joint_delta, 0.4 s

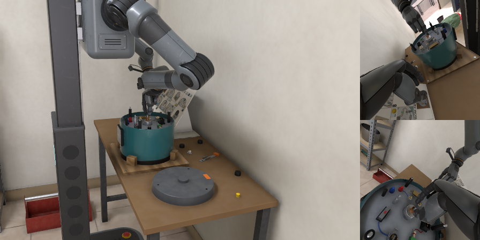R joints 40 44 -98 128 20 -40 20, 239 70 221, 0 4 -100, 0 100 4, 5, tips 16 31 123, 25 61 125, 6 45 64, -14 43 56. L joints -1 91 -40 117 116 -36 -81, 331 330 203, 0 0 -100, -17 99 0, 22, tips 17 -28 123, 25 -66 124, 6 -66 124, -13 -41 67. Torso joints 837. Base. Camera -178 -1300 682, 37 87 -33, 93 -37 5

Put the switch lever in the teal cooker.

R534502511547534441514501t500499501i500502500m500499510r500498509 L500501500501499501501501t500500500i500500500m500500500r500500500 B500500500
